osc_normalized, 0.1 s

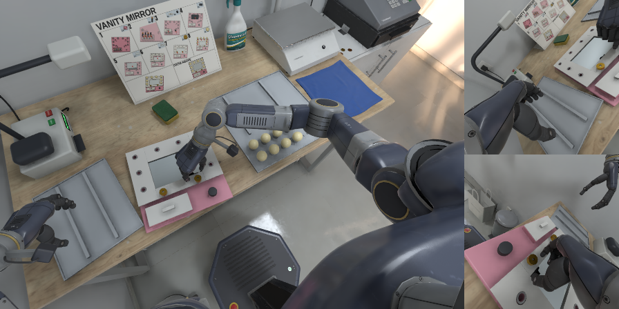R 433 76 927, 0 1 -100, -26 97 1, 25, tips 15 21 124, 14 78 127, 7 43 74, -10 40 66, -21 39 59. L 417 422 1043, 0 0 -100, -94 33 0, 74, tips 15 -2 125, 21 -91 126, 4 -91 125, -13 -92 122, -28 -94 108. Base. Camera 153 118 1611, 37 -24 -90, -49 -87 3

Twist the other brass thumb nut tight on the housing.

[0.000, -0.001, 0.030, 0.000, 0.000, 0.000, 0.46, 0.000, 0.000, 0.000, 0.000, -0.013, 0.000, 0.000, 0.000, 0.000, 0.000, 0.000, 0.000, 0.000, 0.000, 0.000, 0.000, 0.000, 0.000, 0.000, 0.000, 0.000, -0.56, 0.000, 0.000, 0.000, 0.000, 0.000, 0.000, 0.000, 0.000, 0.000, 0.000, 0.000, 0.000, 0.000, 0.000, 0.000, 0.000, 0.000, 0.000]
